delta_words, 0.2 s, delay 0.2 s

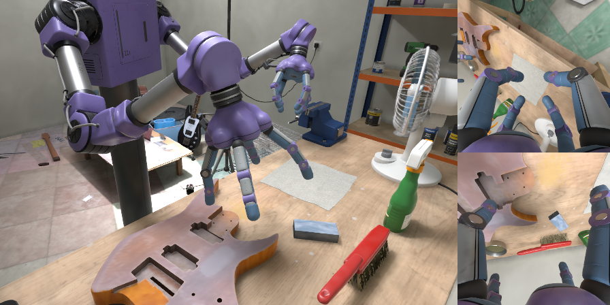R 64 345 533, 34 93 -17, 94 -35 -4, 194, tips 0 -107 180, 135 0 166, 0 107 180, -139 0 163. L 218 326 1010, -17 84 -51, -48 38 79, 64, tips 0 42 179, 42 0 179, 0 -42 179, -42 0 179. Camera 504, 1 45 89, 100 -2 0

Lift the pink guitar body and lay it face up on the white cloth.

R left 3 near 1 ccw 1 close 9t500507499i511500492m500494499r493500495 L ccw 2 tipleft 1 close 1t500500500i500500501m500500500r500500500
